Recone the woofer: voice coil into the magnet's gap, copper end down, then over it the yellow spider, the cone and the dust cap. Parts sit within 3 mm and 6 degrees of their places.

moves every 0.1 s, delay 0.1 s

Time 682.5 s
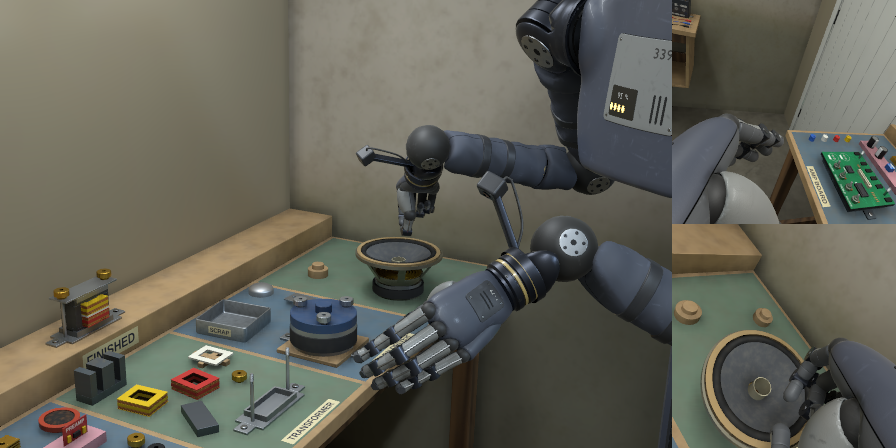C518 R534636647495600506501494600010t517529607i518565608m507543574r490540563l479539557e614604638 L515613480426560530542507591096t515512623i521394624m504394625r487393622l472396602e633619471

hold
Rr500500502
Ri499500501
Rt501495507i498506509
Rt501482516i497521517
Rt500471517i498534514
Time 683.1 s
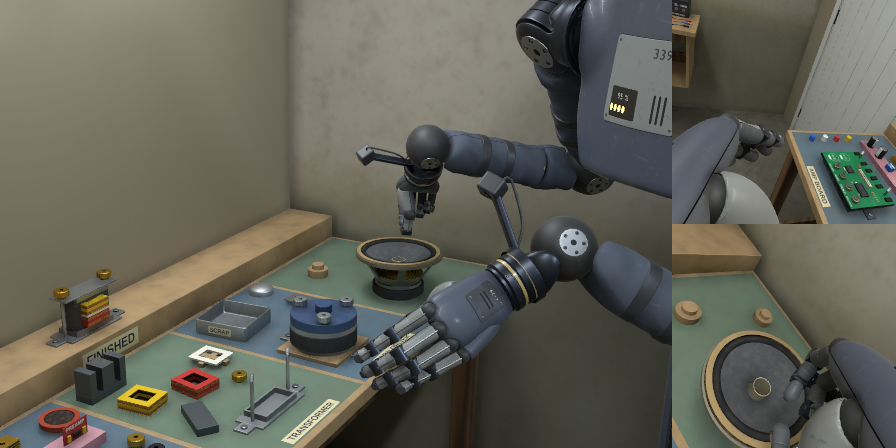C518 R534637647495600506501494600012t517528608i517567611m507543574r491540566l479539559e614604638 L515613480426560530542507591096t515512623i521394624m504394625r487393622l472396602e633619471

Rt500468509i500528506
Rt498476501
Rt497488498i500506498
Rt498495499i500504499
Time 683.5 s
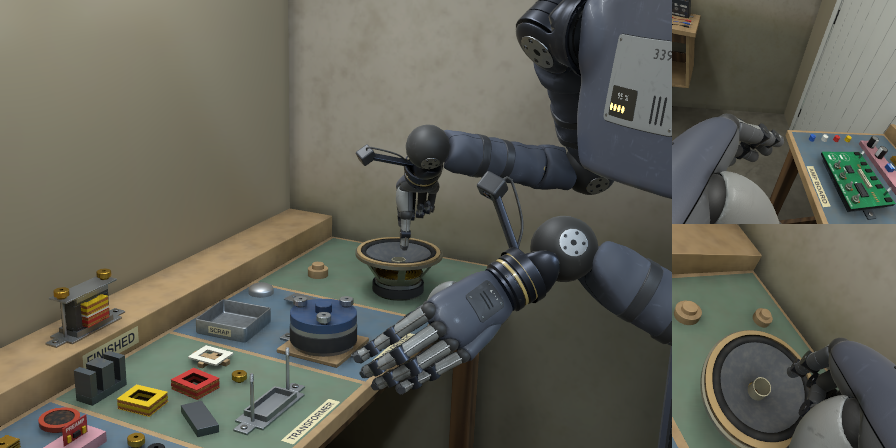C518 R534637647495600506501494600065t517492624i515602625m507543574r491540566l479539559e614604638 L515613480426560530542507591096t515512623i521394624m504394625r487393622l472396602e633619471

hold
R498500500t499507501i500493501
R492500502499500501500t500512501i500489501
R482501504499500503500t500514501i500485501
